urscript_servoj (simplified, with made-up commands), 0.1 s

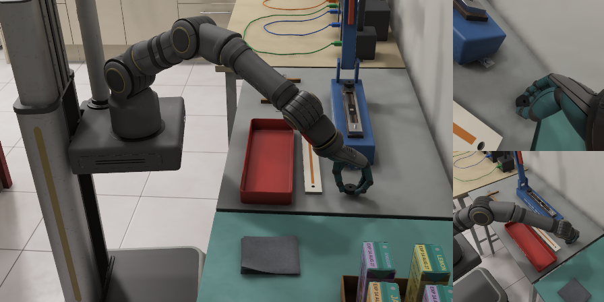R joints 35 51 -12 60 44 45 -59, 556 -353 22, 0 0 -100, 99 -12 0, 19, tips 14 23 104, 18 56 105, 4 53 105. Torso joints 449. Base. Camera 307 -1333 729, -1 85 -52, 100 -1 -4
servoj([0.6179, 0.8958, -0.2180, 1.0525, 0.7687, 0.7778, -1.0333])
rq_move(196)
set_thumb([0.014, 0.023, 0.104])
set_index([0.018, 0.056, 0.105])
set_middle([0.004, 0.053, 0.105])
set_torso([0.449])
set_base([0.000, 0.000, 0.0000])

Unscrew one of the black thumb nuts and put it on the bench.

servoj([0.6227, 0.9075, -0.2125, 1.0530, 0.7740, 0.7670, -1.0404])
rq_move(241)
set_thumb([0.014, 0.027, 0.103])
set_index([0.018, 0.053, 0.104])
set_middle([0.004, 0.052, 0.105])
set_base([0.000, 0.000, -0.0003])
